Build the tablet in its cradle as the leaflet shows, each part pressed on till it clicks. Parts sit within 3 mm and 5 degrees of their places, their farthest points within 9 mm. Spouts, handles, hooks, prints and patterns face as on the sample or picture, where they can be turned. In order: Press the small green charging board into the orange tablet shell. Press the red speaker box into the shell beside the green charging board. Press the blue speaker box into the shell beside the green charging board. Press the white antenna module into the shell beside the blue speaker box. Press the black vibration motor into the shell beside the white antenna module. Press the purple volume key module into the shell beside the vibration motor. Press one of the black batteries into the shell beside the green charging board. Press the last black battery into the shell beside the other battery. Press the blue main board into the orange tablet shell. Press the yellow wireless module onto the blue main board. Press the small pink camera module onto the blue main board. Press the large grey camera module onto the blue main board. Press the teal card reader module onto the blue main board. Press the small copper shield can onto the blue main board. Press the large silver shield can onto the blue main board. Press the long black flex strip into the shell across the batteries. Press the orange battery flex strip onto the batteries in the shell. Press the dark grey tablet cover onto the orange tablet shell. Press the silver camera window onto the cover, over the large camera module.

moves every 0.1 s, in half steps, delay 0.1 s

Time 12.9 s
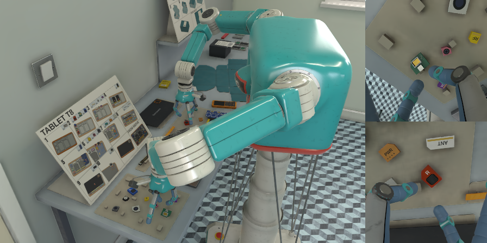C535 R503698549500600500403500474033t500477623i597500608m500523623r403500608e533613607 L483697421500600500408500540014t500514623i597500608m500487623r407500612e502601365

R503494499
hold
Li501500499
R500498500 Li502500498
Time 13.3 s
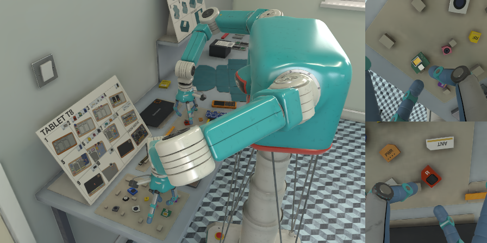C535 R503698549500600500403500474033t500477623i597500608m500523623r403500608e533613607 L484696421500600500408500540014t500514623i595500610m500487623r407500612e503601365

hold
L511506500500502500500
L522516501
L528524501502504501500
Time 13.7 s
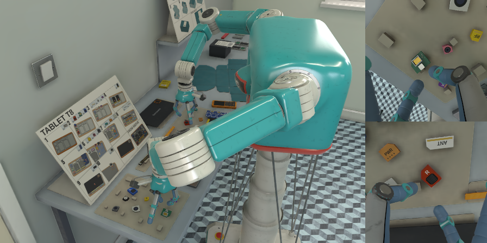C535 R503698549500600500403500474033t500477623i597500608m500523623r403500608e532613607 L485697421500600500409500541014t500514623i595500610m500487623r407500612e503601365

L528528501502504501500
L520524500500504500500
L509518500
L501510494
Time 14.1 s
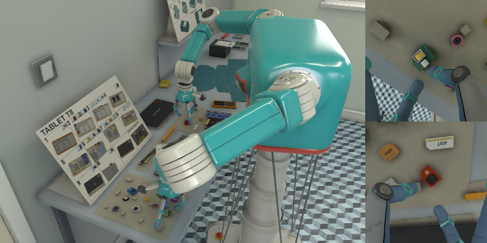C535 R503698549500600500403500474033t500477623i597500608m500523623r403500608e532613607 L489703421500600500410500543014t500514623i595500610m500487623r407500612e503605365

L495502487
L492496483
L494496484
L497496488
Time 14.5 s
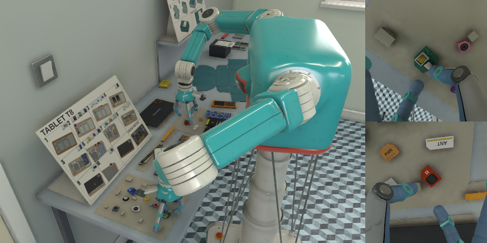C535 R503698549500600500403500474033t500477623i597500608m500523623r403500608e532613607 L488704419500600500410500544014t500514623i595500610m500487623r407500612e504606364

L497494492
L492488499
L484482502
L482480501
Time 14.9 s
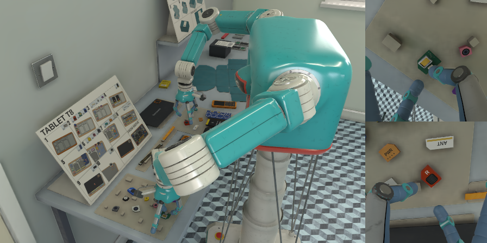C535 R503698549500600500403500474033t500477623i597500608m500523623r403500608e532613607 L486703417500600500410500543014t500514623i595500610m500487623r407500612e504605363

L484480502
L488486501
hold
hold
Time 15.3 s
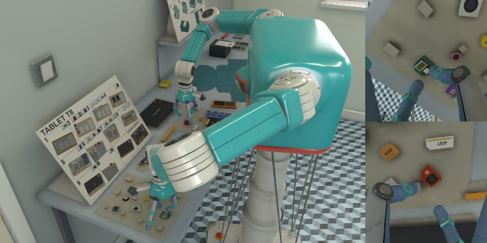C535 R503698549500600500403500474033t500477623i597500608m500523623r403500608e532613607 L483700418500600500410500543014t500514623i595500610m500487623r407500612e504603363

hold
L502504496
L503512493500498500500e500504500
L504520491e499510502
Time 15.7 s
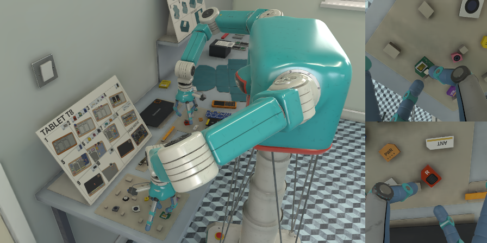C535 R503698549500600500403500474033t500477623i597500608m500523623r403500608e532613607 L483701417500600500410500543014t500514623i595500610m500487623r407500612e504603363

L503522493e498514504
L502516496e499512502
L501508498e499508502
L502504501e499506502
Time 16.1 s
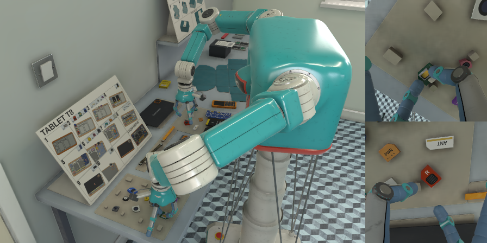C535 R503698549500600500403500474033t500477623i597500608m500523623r403500608e532613607 L483705416500600500410500543014t500514623i595500610m500487623r407500612e504605364

Le500502500
hold
hold
R503498499 Lt500496500m500504500
L500498500500498500500t500495500m500505500
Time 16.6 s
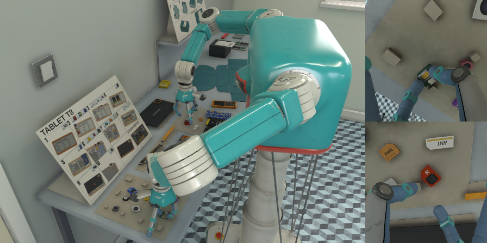C535 R503698549500600500403500474033t500477623i597500608m500523623r403500608e532613607 L484706416500600500410500543014t500514623i595500610m500487623r407500612e504606364

Lt500495500m500505500
Lt500495500m500506500
Lt500495500m500500499
Lt500495500
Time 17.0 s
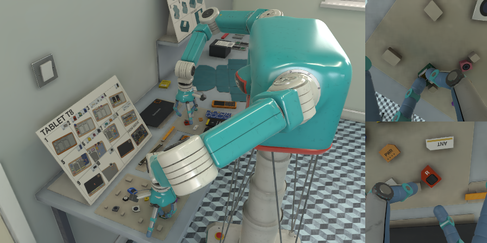C535 R503698549500600500403500474033t500477623i597500608m500523623r403500608e532613607 L483706416500600500409500542005t500508623i595500610m500490624r407500612e504606364

Lt500497498i501500499m500506497
Lt500495496i499500500m500512495r498500498
L503496499t500493494i497500503m500517491r501500501
L502488501500502500500i495500504r504500503
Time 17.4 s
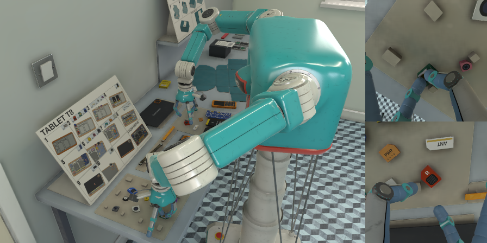C535 R503698549500600500403500474033t500477623i597500608m500523623r403500608e532613607 L483706416500600500409500542002t500507623i593500612m500491623r408500612e504606364

L502470505500510500500i495500504r505500503
L504456511499520502500i495500503r504500503
L507456525499544502500i496500503r506500504
L509462539502566501500i497500502r506500504e481472524
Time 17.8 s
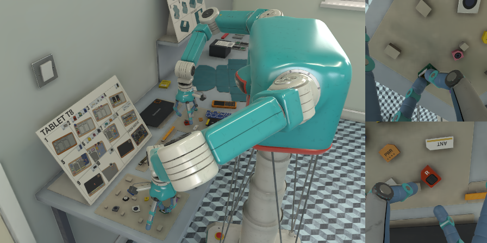C535 R503698549500600500403500474033t500477623i597500608m500523623r403500608e532613607 L484699418499600500415500552002t500507623i587500616m500492623r413500616e504602363

L512476547500582500500i496500503r504500502e474480534
L513488550500590500500i498500501r502500501
L512494551500594500500r502500501
L512496551500594500500r503500502
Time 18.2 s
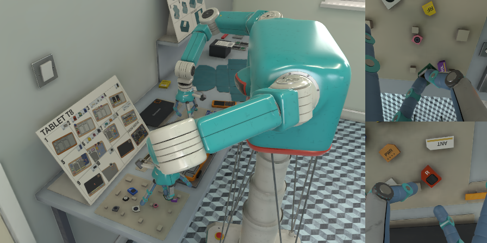C535 R503698549500600500403500474033t500477623i597500608m500523623r403500608e532613607 L486695428500600500462500592002t500507623i583500619m500492623r418500619e499599370

L513498554500594500500e472498553
L513498554502594501500e474492554
L511498553502596501500
L512498551500596500500i505500497r499500499
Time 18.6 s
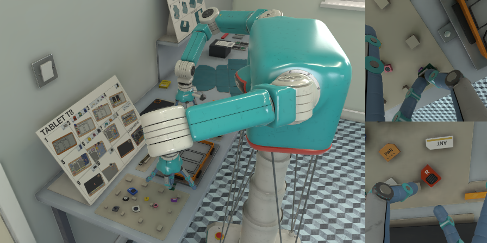C535 R503698549500600500403500474033t500477623i597500608m500523623r403500608e532613607 L488695440499600500532500595002t500507623i580500621m500492623r421500621e493598381

L512498551500594500500
L512498551502594501500
L514498552502594501500r502500501e486494557
L514496552500594500500e487490564
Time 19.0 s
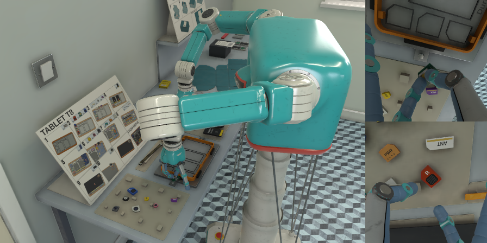C535 R503698549500600500403500474033t500477623i597500608m500523623r403500608e532613607 L491695452500600500586500551002t500507623i584500618m500492623r420500620e489598393

L512498551500592500500e490494561
L511502549502590501500
L510510542502578501500
L509518535500562500500
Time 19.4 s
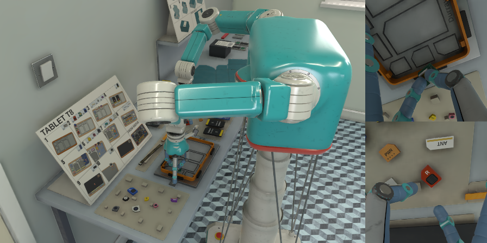C535 R503698549500600500403500474033t500477623i597500608m500523623r403500608e532613607 L493696463499600500599501485002t500507623i585500618m500492623r422500621e487596406

L507520523500540500500
L506516511500522500500
L503506503500510500500
hold
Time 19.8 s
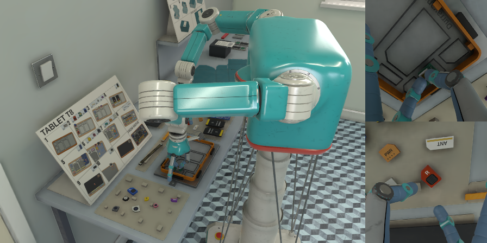C535 R503698549500600500403500474033t500477623i597500608m500523623r403500608e532613607 L494700467500600500591500459002t500507623i585500618m500492623r422500621e487599412

hold
R503502497 L502500496
R507510494 L501504492
R511518490 L502508490500498500500
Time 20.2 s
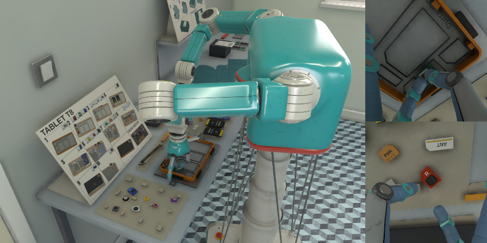C535 R503699548500600500403500474033t500477623i597500608m500523623r403500608e532613607 L494701467500600500591500459002t500507623i585500618m500492623r422500621e487600412

R513524486 L502510495
R511524490 L503510499
R508520492 L503508499
R503514497 L503512499
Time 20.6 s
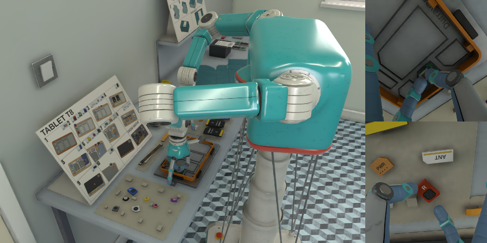C535 R506704546500600500403500474033t500477623i597500608m500523623r403500608e532617605 L494703466499600500591500460002t500508623i585500618m500492623r422500621e487601412

R501508498 L503520499
L503526499
L503530499
L503530499
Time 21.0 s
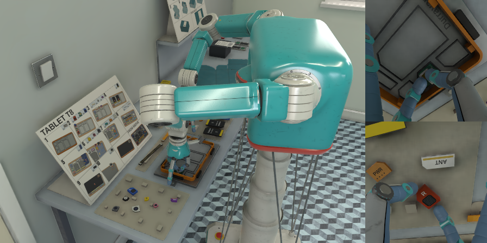C535 R506706546500600500403500474033t500477623i597500608m500523623r403500608e532619604 L494703466499600500591501460002t500508623i585500618m500492623r422500621e487602412

L503528499
R497498501 L501514498
L501500498
L501496498
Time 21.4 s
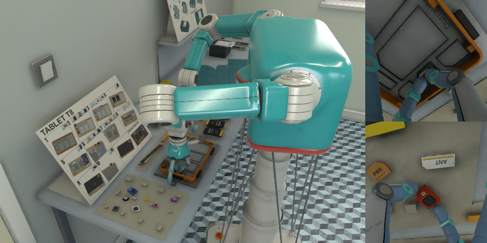C535 R506706546500600500403500474033t500477623i597500608m500523623r403500608e532619604 L494703466500600500591500460002t500508623i585500618m500492623r422500621e487602412

hold
hold
hold
Rt500504500m500495500 Lm500514492
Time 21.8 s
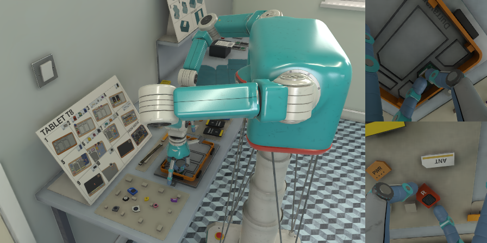C535 R506706546500600500403500474033t500477623i597500608m500523623r403500608e532619604 L494703466500600500591500460002t500508623i585500618m500492623r422500621e487602412

R501500498t500509500m500491500 L503496499t500494496i503500498m500510494r496500497
Rt500504499i498500501m500494498r502500501 L499484497500496500500t500500499i507500495m500502498r487500492
R503500499t500503500i499500500m500497500r501500500 L488468493500488500500t500505500m500496500r485500490
Rt500503499m500495498 L461460479500464500500i509500493m500494501
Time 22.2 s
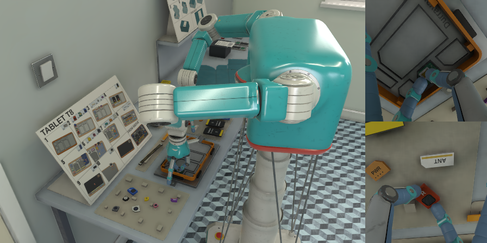C535 R505706546500600500403500474023t500482623i595500609m500518623r405500609e532619604 L494701465500600500592500462000t500508622i589500615m500494621r415500617e487601411

Rt500507497i499500501m500491496r501500501 L437464465500440500500r492500493e503476460
Rm500490496 L416478456500422500500i503500497e504486456
R502498501t500505497i497500503m500491496r503500503 L407492452500412500500i503500497
R502492501t500506497i495500504m500490495r505500504 L404500451500410500500i503500497
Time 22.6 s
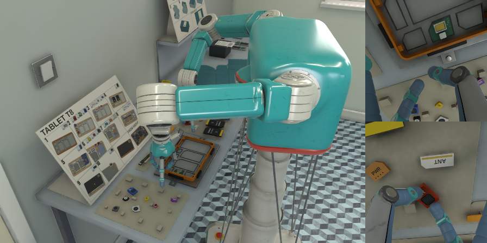C535 R506706546500600500403500474017t500485622i595500610m500515622r405500610e532619604 L479695457500600500600500509012t500513623i593500611m500487623r405500609e487596403

R501482498t500507497i495500504m500489495r505500504 L404502451500412500500i503500497r499500500
R500462489500492500500t500508496i495500504m500488494r505500504 L417510455498422499500
R501446472500478500500i494500504r506500504 L435516465498436499500i503500497
R502450442502452501500e461472465 L461520479499462502500
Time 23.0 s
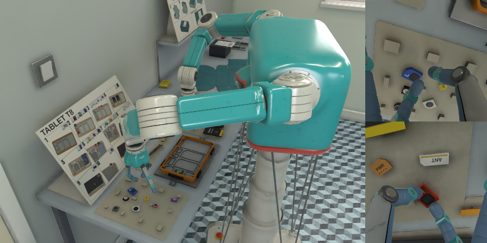C535 R506700544500600500405500470017t500484622i589500614m500515622r411500614e531617605 L459697447501600500575499566012t500513623i593500612m500487623r403500608e488600396

R504466412502428501500i494500504r506500504e442484437 L483520490499482502500
R504484392500414500500i494500503r506500503e438500418 L493512495
R504494388500408500500i494500503r506500503e441506406
R504496388500406500500i494500503r506500503e446502400
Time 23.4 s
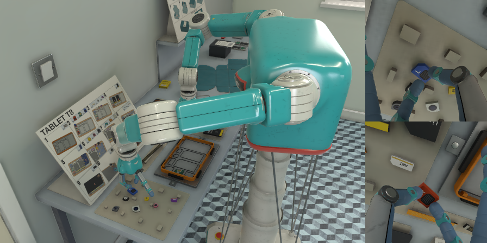C535 R506695525500600500434500425017t500484622i582500618m500515622r418500618e521613593 L455700445500600500566500575012t500513623i592500612m500487623r404500609e488604397

R504498388500406500500e453500394
R503498385500406500500
R504496388500408500500i497500502r503500502
R505496386500408500500
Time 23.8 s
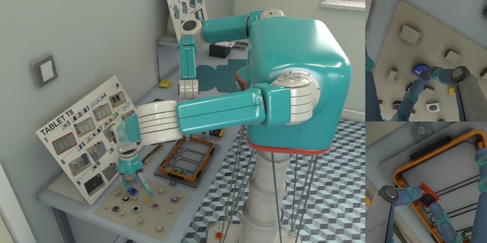C535 R506695500500600500499500400017t500484622i577500621m500515622r423500621e510614570 L455700445500600500566500575012t500513623i592500612m500487623r404500609e488604397

R505498386499406502500
R504498388499406502500
R505498391500408500500
R504504403500418500500
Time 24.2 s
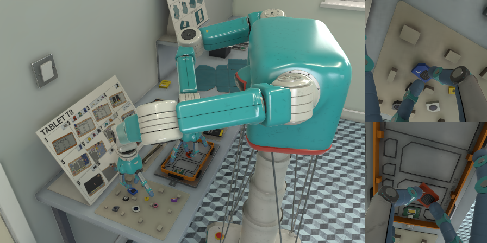C535 R506695476500600501564501423017t500484622i575500622m500515622r424500622e508614545 L455700445500600500566500575012t500513623i592500612m500487623r404500609e488604397

R503512420497432501500
R503518449497456501500
R502518477499478502500
R501512494
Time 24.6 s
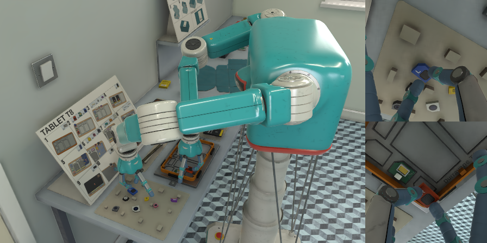C535 R507698461500600500590500457017t500484622i575500622m500515622r425500622e511617529 L455700445500600500566500575012t500513623i592500612m500487623r404500609e488604397

hold
hold
hold
hold
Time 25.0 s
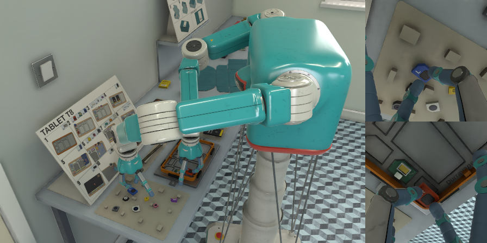C535 R506700461499600500591501458017t500484622i575500622m500515622r425500622e512619527 L455700445500600500566500575012t500513623i592500612m500487623r404500609e488604397

R502502501500498500500
R500506500500494500500
R500510500e505518502
R500512500500496500500e507524503
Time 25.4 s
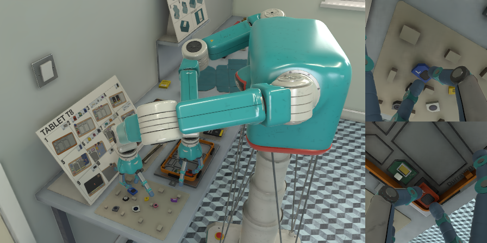C535 R506701461499600500592501461017t500484622i575500622m500515622r425500622e512619527 L455700445500600500566500575012t500513623i592500612m500487623r404500609e488604397

R500508500e505520502
R502504501e504516502
R502502501e502508501
Re502506501
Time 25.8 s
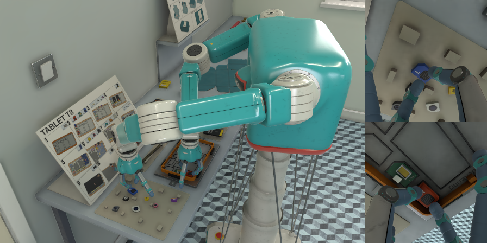C535 R506703461500600500592500462017t500484622i575500622m500515622r425500622e513623528 L455700445500600500566500575012t500513623i592500612m500487623r404500609e488604397

hold
hold
R502498501m500489495
R502496501t500506497i505500497m500493497r495500497
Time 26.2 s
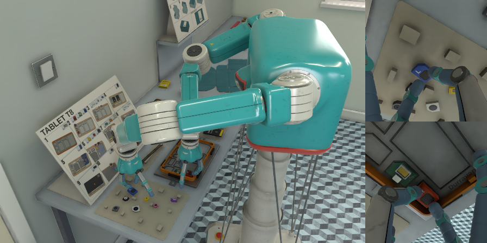C535 R506703461500600500592500462017t500484623i575500622m500514622r425500622e513624528 L455700445500600500566500575012t500513623i592500612m500487623r404500609e488604397

R499490502501502498500t500501500i512500494m500500499r488500494
R497484501501504498500t500497500i519500487m500505501r485500491
R499486502t500496501r487500492
Rm500505502
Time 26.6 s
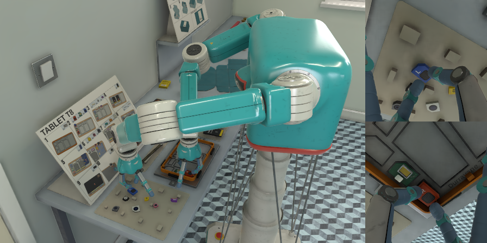C535 R506701461500600500592500460020t500483623i590500614m500516622r412500615e513623528 L455700445500600500566500575012t500513623i592500612m500487623r404500609e488604397

Ri506500494
Rr495500496
Rt500505500i505500496m500496500r496500496 Lt500504500m500496500
R500498500502502501500m500494500 L501502498t500507500m500494500
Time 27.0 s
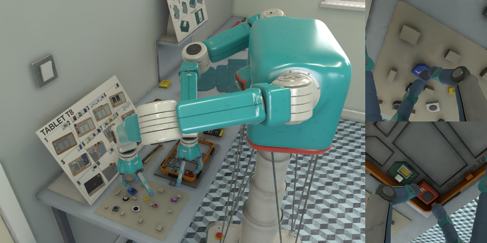C535 R506701461500600500592500460026t500480623i593500612m500520623r406500611e513623529 L455700445500600500566500575013t500513623i592500612m500487623r404500609e488604397

R500500500t500506500 L499508493
R501500498t500505500m500494500 L498514490t500503500
Rt500504498i500500499m500494497r500500501 L497516492
R502500501t500502500m500497500r499500500 L500512496
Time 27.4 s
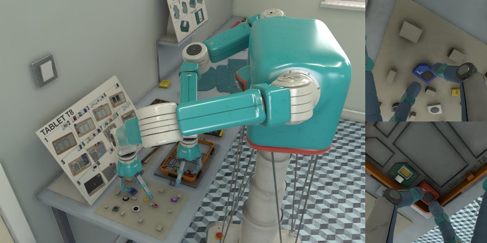C535 R506701461500600501591500459012t500487623i596500609m500513624r404500608e513623528 L454703443500600500566500575024t500519623i592500612m500481623r404500609e488605397

R502504501i501500499m500499500 L501506498
R500508500i502500498 L502502501
R501510498i502500498
R503512499i503500497
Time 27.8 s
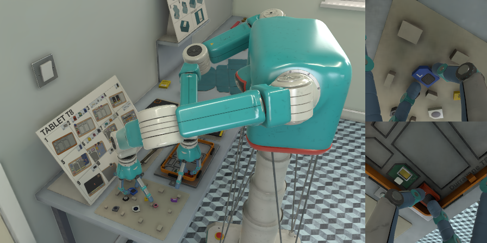C535 R505702461500600501591500459009t500489623i594500611m500511623r404500609e513624528 L454705443500600500566500575025t500519623i592500612m500481623r404500609e489607397

R502518501
R502524501i503500497
R502528501500500500500e509526500
R502528501e511528500
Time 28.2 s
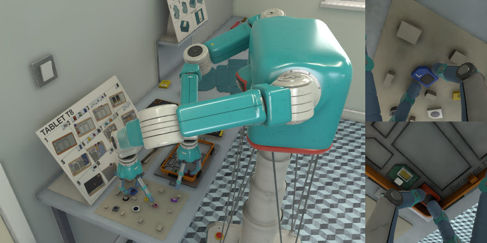C535 R505703461499600501591501459008t500489623i593500611m500511622r405500609e514624528 L455705443500600500566500575025t500519623i592500612m500481623r404500609e489607397

R502526501t500503498i503500498m500495498r501500500
R503512499t500507497i501500500m500491496r503500502e506518501
R505496498t500508497i497500502m500489495r505500504
R508492497t500506498i494500505r505500504
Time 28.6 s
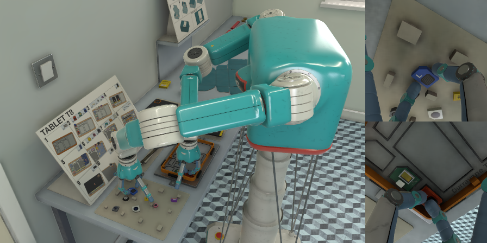C535 R505703461499600501591501459000t500493620i594500611m500506619r409500613e514626528 L454705443500600500566500575025t500519623i592500612m500481623r404500609e489607397

Ri494500504r504500503
Rt500494503i507500494m500507504r492500494
R500496500i508500493
Rr493500494
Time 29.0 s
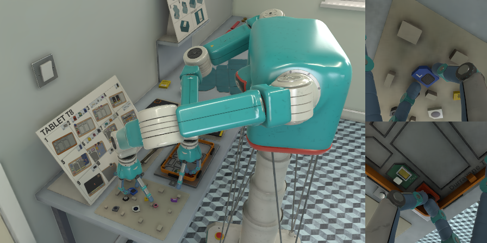C535 R506703461500600501591500459001t500492622i591500613m500507621r410500614e514626529 L454705443500600500566500575025t500519623i592500612m500481623r404500609e489607397

Ri504500497r496500496
Rt500498500m500503501 Lt500499500m500502500
Rt500496500m500504500 Lt500495500m500506500
hold
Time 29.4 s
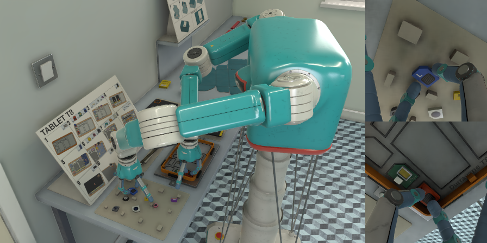C535 R506702461500600501591500459010t500488623i596500608m500512623r405500609e514626529 L454705443500600500566500575023t500519623i592500612m500482623r404500609e489607397

R503490503500502500500 L503500499t500495500m500506499
R502478510500506500500 Lt500495500m500506499
R504466530500518500500 Lt500495500m500501500
R508462556500532500500 L500498500m500501500
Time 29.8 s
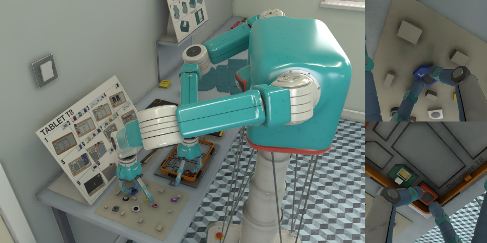C535 R506700462500600500590500456016t500485623i596500608m500514623r404500608e513625530 L454705443500600500566500575013t500513624i592500612m500487624r404500609e489607397

R509472583500548500500 Lt500497498i503500497m500507497
R510486601500558500500 Lt500495496i501500499m500511494r503500502
R511496608500564500500 L503496499i499500500m500510495r504500504
R512498610500566500500 L503492499t500495497i499500501m500509495r505500504
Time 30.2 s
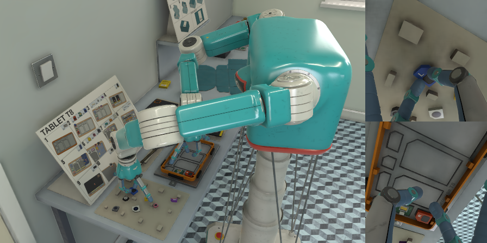C535 R508695481500600500567500426016t500485623i596500609m500515623r404500608e510623548 L454705443500600500566500575009t500512623i592500613m500489623r406500610e489607397

R514498611500566500500 L505476502t500494497i498500501m500510495r505500504
R512500610500564500500 L511460509500498500500t500493496i498500501m500511494r505500504
R512500612500564500500 L529454524499492502500t500492496i497500502m500512493r505500504
R512500612501566498500 L548458539497486501500i494500504r506500504
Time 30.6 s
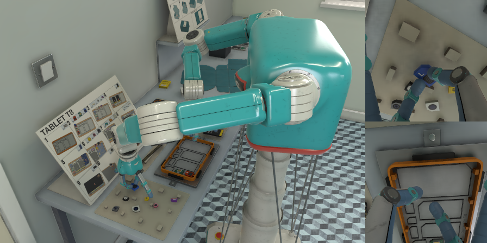C535 R510695506499600500524500403016t500485623i596500609m500515623r404500608e514625573 L456699445500600500565500576009t500512622i588500615m500489622r411500615e488604396

R514500611501564498500e551492601 L565472551496484500500
R513500609500562500500e556486595 L574486559497480501500i494500503
R511508593500554500500 L577494563497478503500i496500502r503500502
R509518574500544500500 L578496565497478503500i496500502r504500502
